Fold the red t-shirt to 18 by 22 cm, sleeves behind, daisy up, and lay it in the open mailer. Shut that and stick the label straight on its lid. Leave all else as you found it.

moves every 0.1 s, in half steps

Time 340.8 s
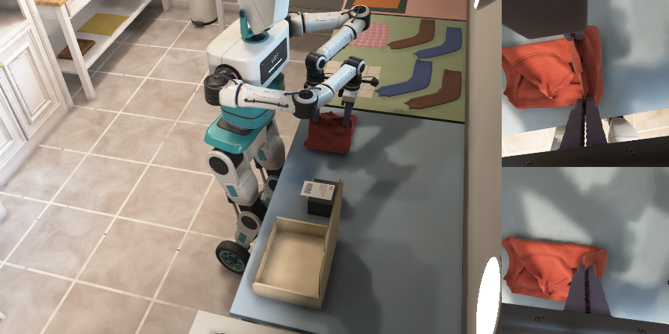C544 R574834649494600495471493405004e528765597 L545834659502600492471493405004e592755720

R500500502 L502500502
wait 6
R500500498 L500500498 B500500501
B500500502
R500500496 L500500498500502500500 B500500504
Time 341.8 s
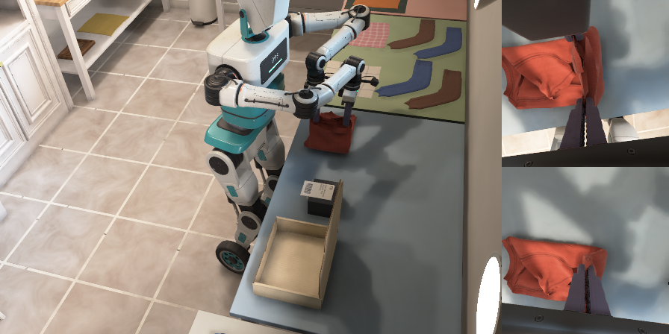C544 R574834650494600495471494405004e529765597 L545834659502600492471493405004e592755720

R500500496 L500500498 B500500506
R498500494500502500500 L500500496 B500500507
R498500492 L498500494498502500500 B500500509
R497500490500504500500 L498500492498504500500 B500500510
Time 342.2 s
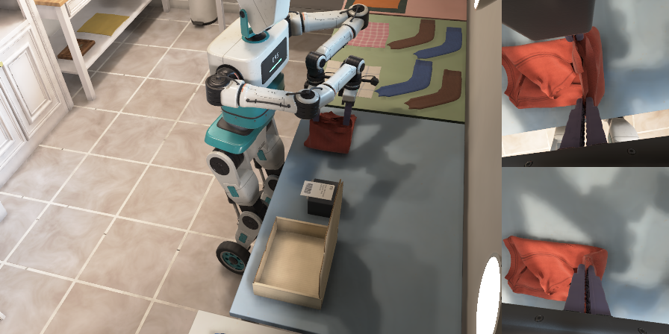C544 R575834651494600495472494404004e530765596 L545834659503600492472493404004e591755722

R497500488 L498500492500504500500 B500500512
R497500486498504500500 L497500490500504502500 B500500513
R495500484498504502500 L497500488500504500500 B500500515
R495500482500506502500 L497500488500504500500 B500500516
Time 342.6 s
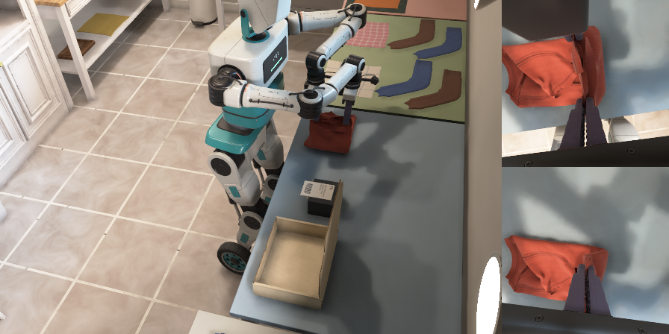C544 R575834652494600495473493404004e532766596 L545834660503600492473493404004e589755724

R495500480500506500500 L497500486500506500500 B500500517
R495500478500506500500 L497500484498508500500e499492486 B500500518
R495500476500506500500 L497500482498506500500 B500500519
R494500474500506500500 L497500482500506500500 B500500520
